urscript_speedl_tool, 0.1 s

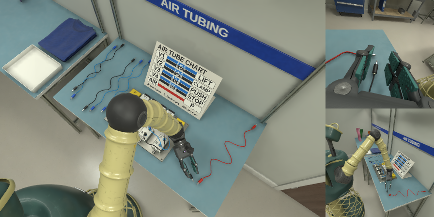R 138 1119 188, 35 50 -79, -91 0 -41, 36. Base. Camera 1191, 0 90 43, 100 0 0

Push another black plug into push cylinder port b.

speedl(in_tool([-0.060, 0.006, 0.074, -0.03, 0.08, -0.02]), a=5)
rq_move(192)
set_base([0.000, 0.000, 0.00])
